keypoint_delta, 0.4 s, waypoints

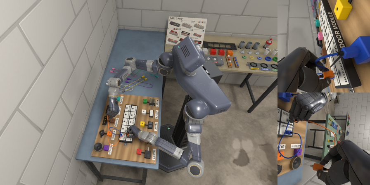R -207 1052 611, -58 72 -37, 59 6 -81, 2, tips 15 33 124, 16 57 125, 7 45 63, -10 43 56, -22 42 51. L -81 1211 547, -74 66 -10, 19 6 -98, 2, tips 15 -34 124, 16 -57 125, 6 -45 62, -10 -43 56, -22 -42 51. Base. Camera 1289, 0 79 61, 100 0 0

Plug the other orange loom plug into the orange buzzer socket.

R500500500502501496497500504t502518494i503483493r500500500l501499500 L500501500499499505500500496t502482494i503517493m500500500r500500500l501501501 B500500500
